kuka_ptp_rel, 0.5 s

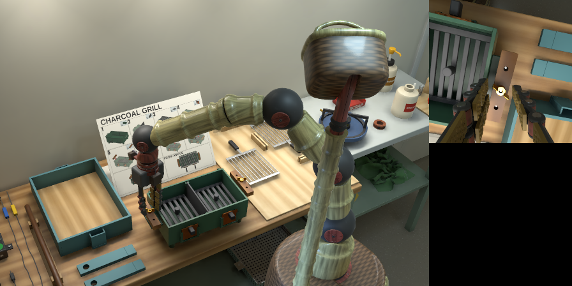R joints -40 11 24 85 0 60 -145, 481 374 984, 0 0 -100, -8 100 0, 36. Torso joints 126. Base. Camera -554 1023 2216, 59 -52 -62, -63 -77 5

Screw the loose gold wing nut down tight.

PTP_REL {A1 0.07, A2 -0.35, A3 0.13, A4 0.32, A5 0.13, A6 -0.46, A7 -8.56}
GRIP(0.0)
